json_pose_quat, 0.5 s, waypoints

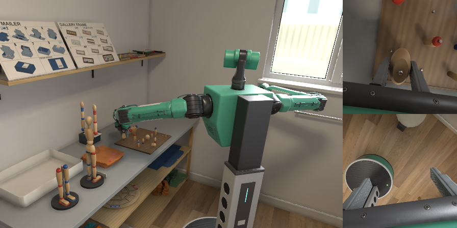R 420 -457 279, 0 0 -100, 0 -100 0, 110. L 673 538 69, 22 -20 -96, -68 -73 0, 35. Base. Camera -1159 783 927, 89 -30 -34, -30 -95 6
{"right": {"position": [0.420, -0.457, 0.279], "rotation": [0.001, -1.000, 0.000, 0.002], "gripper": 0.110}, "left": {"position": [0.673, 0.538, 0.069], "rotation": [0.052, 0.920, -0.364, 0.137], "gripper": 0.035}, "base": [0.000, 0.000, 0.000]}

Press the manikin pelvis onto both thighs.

{"right": {"position": [0.419, -0.457, 0.280]}, "left": {"position": [0.483, 0.530, 0.127], "rotation": [0.103, 0.888, -0.378, 0.241], "gripper": 0.026}}
